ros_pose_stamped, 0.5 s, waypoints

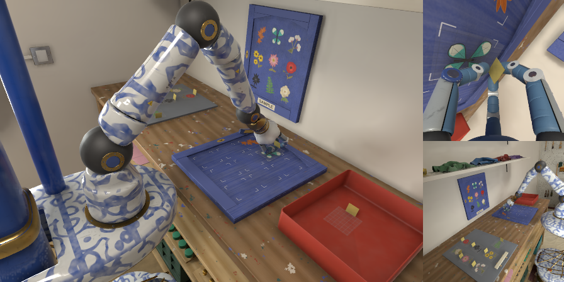R 658 -1 48, 70 1 -72, 72 0 70, 17, tips 0 -16 147, 14 9 147, -15 8 147. Base. Camera -58 -546 593, 51 68 -53, 81 -58 3
pose: {position: {x: 0.6583, y: -0.0015, z: 0.0479}, orientation: {x: 0.654, y: 0.656, z: 0.271, w: 0.262}}
gripper: {position: 0.0167}
thumb: {thumb_x: 0.0000, thumb_y: -0.0156, thumb_z: 0.1466}
index: {index_x: 0.0144, index_y: 0.0086, index_z: 0.1472}
middle: {middle_x: -0.0148, middle_y: 0.0077, middle_z: 0.1472}
base: {forward: 0.0000, left: 0.0000, turn_left: 0.000}

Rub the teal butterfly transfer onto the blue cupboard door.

pose: {position: {x: 0.6552, y: -0.0087, z: 0.0519}, orientation: {x: 0.656, y: 0.664, z: 0.259, w: 0.250}}
gripper: {position: 0.0550}
thumb: {thumb_x: 0.0000, thumb_y: -0.0398, thumb_z: 0.1458}
index: {index_x: 0.0329, index_y: 0.0176, index_z: 0.1454}
middle: {middle_x: -0.0264, middle_y: 0.0148, middle_z: 0.1463}
base: {forward: 0.0000, left: -0.0001, turn_left: 0.000}
